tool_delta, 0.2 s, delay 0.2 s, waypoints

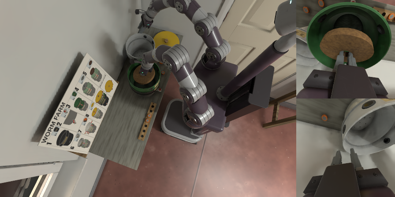R -75 1074 885, -48 87 -9, 18 0 -98, 30. L -51 1054 520, -20 98 8, -33 1 -94, 15. Base. Camera 1310, -2 95 30, 100 2 0

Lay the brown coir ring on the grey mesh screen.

R500500500500500499500 L503502515500500500515 B501501500
